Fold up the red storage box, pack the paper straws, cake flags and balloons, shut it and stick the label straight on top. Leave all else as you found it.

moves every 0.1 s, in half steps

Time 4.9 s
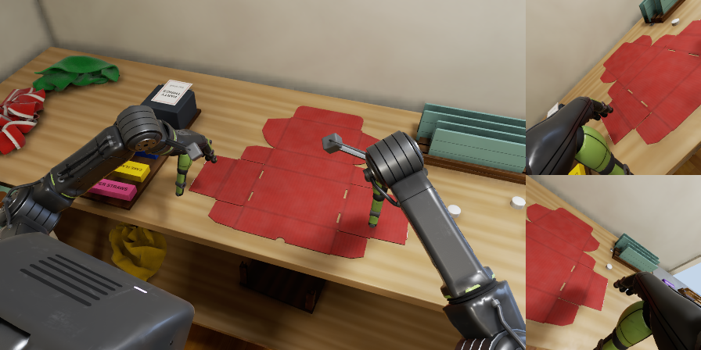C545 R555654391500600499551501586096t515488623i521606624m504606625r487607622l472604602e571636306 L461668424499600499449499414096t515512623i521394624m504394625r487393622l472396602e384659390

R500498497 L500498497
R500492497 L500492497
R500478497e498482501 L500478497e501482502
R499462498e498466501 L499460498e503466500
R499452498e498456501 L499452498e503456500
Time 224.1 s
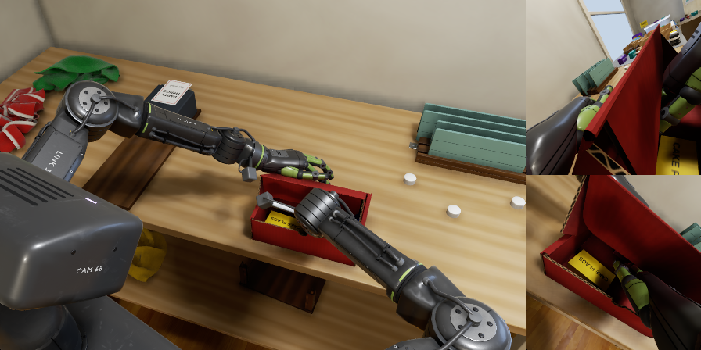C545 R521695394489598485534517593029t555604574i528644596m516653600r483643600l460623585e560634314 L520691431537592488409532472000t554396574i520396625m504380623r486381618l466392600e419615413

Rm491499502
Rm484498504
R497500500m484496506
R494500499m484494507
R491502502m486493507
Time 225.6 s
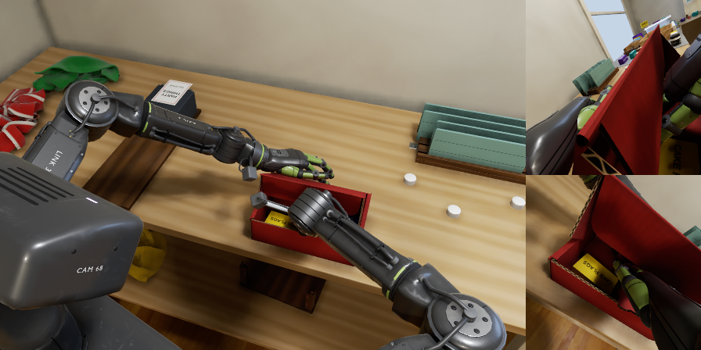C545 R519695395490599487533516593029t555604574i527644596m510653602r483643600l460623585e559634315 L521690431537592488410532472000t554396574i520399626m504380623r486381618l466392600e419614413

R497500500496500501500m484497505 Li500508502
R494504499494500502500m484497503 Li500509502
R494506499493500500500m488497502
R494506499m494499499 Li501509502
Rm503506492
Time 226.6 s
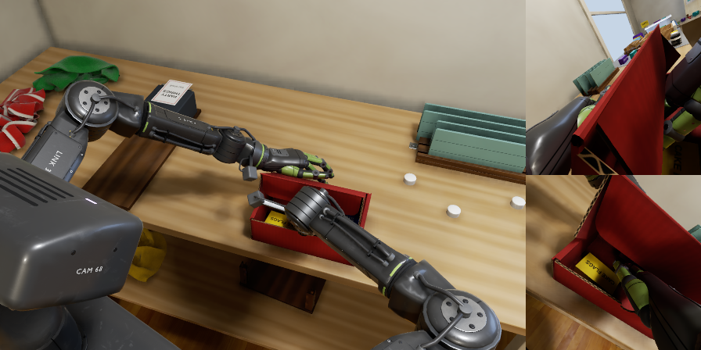C545 R518695395490598485534518592031t555604574i527644596m514657597r484644599l460623585e558634317 L521690431537592488410532472000t554396574i520402627m504380623r486381618l466392600e419614413

Rm502505491
Rm491506492
Rm484506492
Rm484505492
Rm484504492
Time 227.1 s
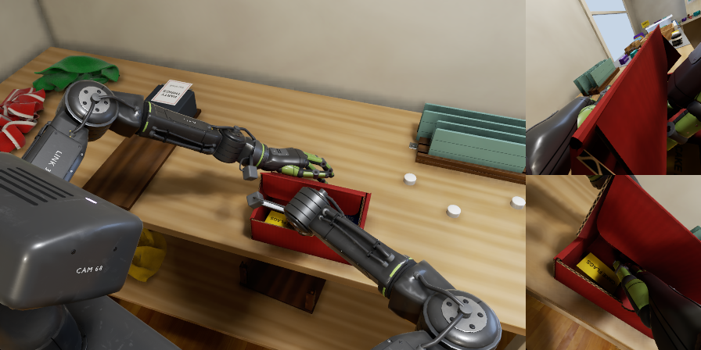C545 R517695395490598485533517593032t555604574i527644596m503658595r483644599l460623585e559634317 L521690431537592488410532471000t554396574i520404627m504380623r486381618l466392600e419614413

R501498502m486500497
R501498502497500502500m491496503
R501500502m502492509
Rm514490513
Rm516491511
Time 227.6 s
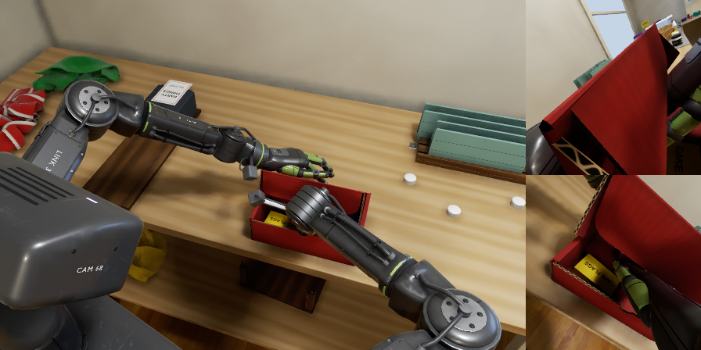C545 R518695396490598485533517593030t555604574i526644596m499654600r483643600l460623585e558634317 L521690431537592488410533471000t554396574i520405627m504380623r486381618l466392600e419614413

Rm516493509
R495504496497500502500m515493507 Li500504501
Rm514493507
Rm509494506
R496504498495498504500m500495506
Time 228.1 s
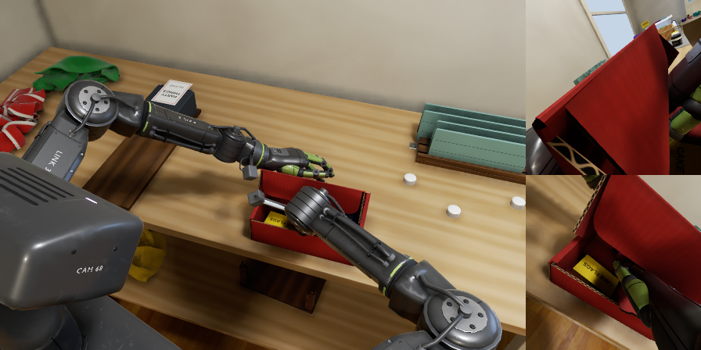C545 R518695396490599486534516592029t555604574i527644597m514653603r483643600l460623585e559634317 L521690431537592488410533471000t554396574i520405627m504380623r486381618l466392600e419614413

Rm490496505 Li500493498
Rm484497503 Li502484495
R498504497m484500498 Li504484495
Rm484501496 Li504485494
Rm488499498 Li502485492
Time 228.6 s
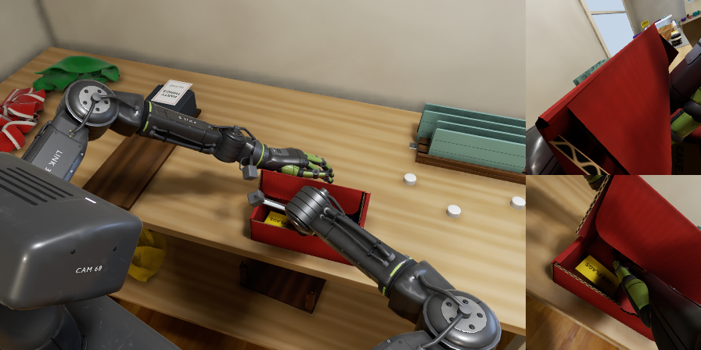C545 R517695396489598486533517593030t555604574i526644597m496655599r483644599l460623585e558634317 L521690431537592487410532471000t554396574i523386621m504380623r486381618l466392600e419614412

Rm497498501 Li501485492
Rm508497505 Li500486491
Rm516495508 Li500487491
Rm516495508 Li500488491
Rm516494508
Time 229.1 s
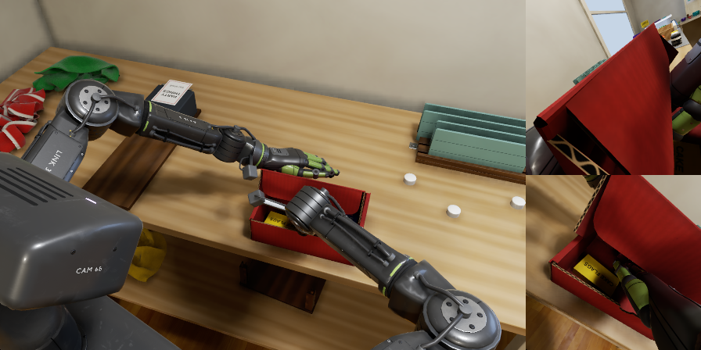C545 R518695396490598486534517592030t555604574i526644597m505655600r483644599l460623585e558634317 L521690431537592487410532471007t554396574i524367608m504380623r486381618l466392600e419614412

Rm515491509
Rm511490509
Rm504499501
Rm495506492
Rm486506492
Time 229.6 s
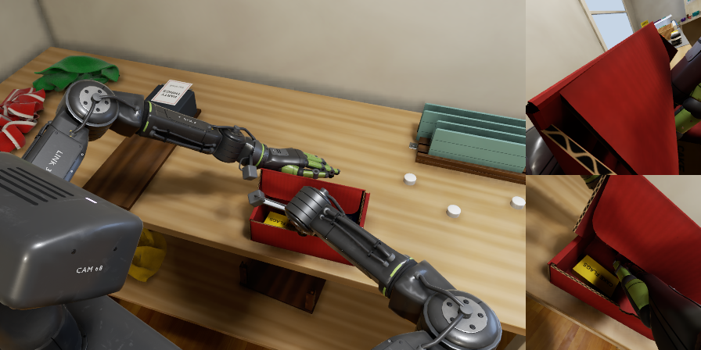C545 R518695396490598486534517592030t555604574i527644596m511654601r483644599l460623585e559634317 L521690431537592487410532471008t553396574i524366607m504380623r486381618l466392600e419614412

Rm484506492
Rm484505491
R502500496496500501500m484504491
R502496493496500498500m489504491 L500502497
R502490489496498498500m499505492 L500504497
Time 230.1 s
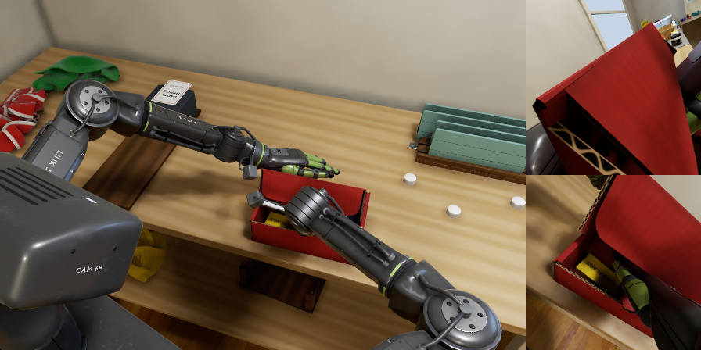C545 R517695395491598484533518593032t555604574i526644596m492658595r482644599l460623585e559634317 L521690431537592487410532471008t554396574i524366607m504380623r486381618l466392600e420614412

R498484484498498497500m513506492 L498506497
R498480481499498496500m512501500 L498510497
R500480480499496496500m507496507 L496514495
R500482480m501493509 L499514496
R500486480m500494507 L499512496
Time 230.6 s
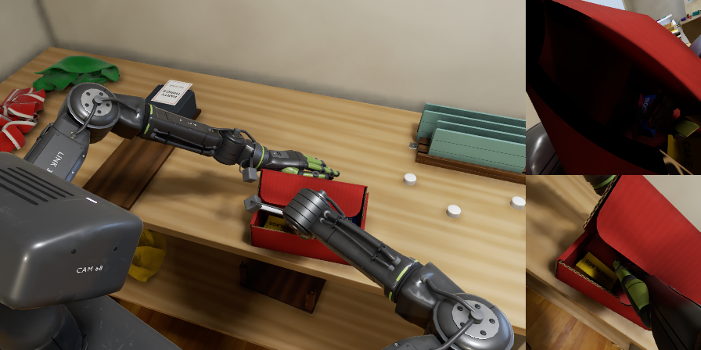C545 R518691389494598483531518593030t555604574i526644596m504655599r483644599l460623585e560632314 L521692431537592487410532471008t554396574i524366607m504380623r486381618l466392600e419616413

R502488479m500497504 L499514496
R500488477 L499514498
R500488480m500499501 L499510498
R500492483 L499508498
R500494487
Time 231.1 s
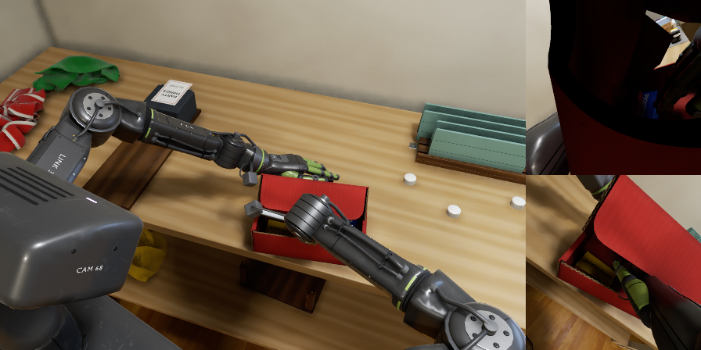C545 R518689385494598483531518594029t555604574i526644596m504653602r483644599l460623585e562631310 L521695431537592487410532472008t554396574i524366607m504380623r486381618l466392600e419618413

L499504498
hold
hold
hold
R497494490500498497500
R494486479502496496500
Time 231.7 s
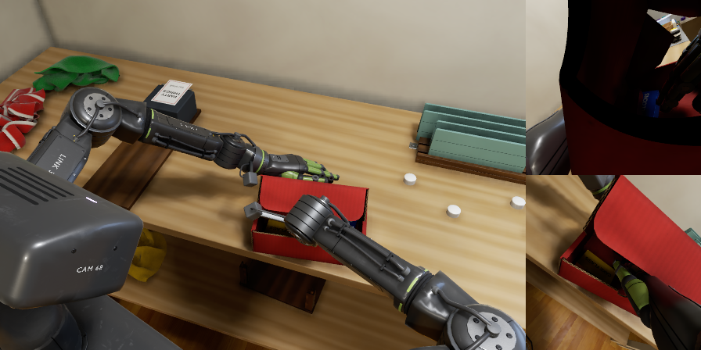C545 R518688383495598483530517594029t555604574i526644596m504653602r483644599l460623585e563630309 L521695431537592487410532472008t554396574i524366607m504380623r486381618l466392600e419619413

R492480469504496495500
R491478462505494494500
R491478457508492494500e513486468
R489482451510490497500e516492458
R487486445514486502500e520498440
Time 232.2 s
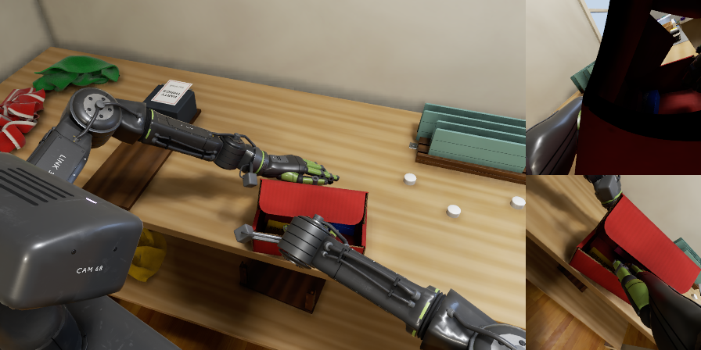C545 R516684374500599490525510596029t555604574i526644596m504653602r483644599l460623585e566628302 L521695431537592487410532472008t554396574i524366607m504380623r486381618l466392600e419619413

R487492442516482505500e521508427
R484512445518480507500
R480528450518480507500
R479538458518482507500
R478542467516482505500
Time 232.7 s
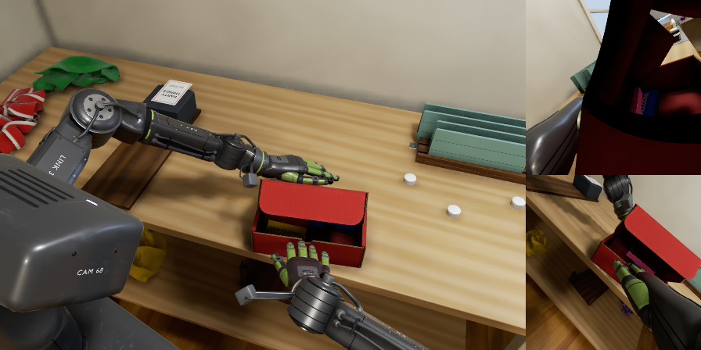C545 R511689360494600507506493600029t555604574i526644596m504653602r483644599l460623585e570634282 L521695431537592487410532472008t554396574i524366607m504380623r486381618l466392600e419619413

R480544483515484504500
R483546500514484505500
R487546512512486503500
R488546514511488502500
R490538513508490501500
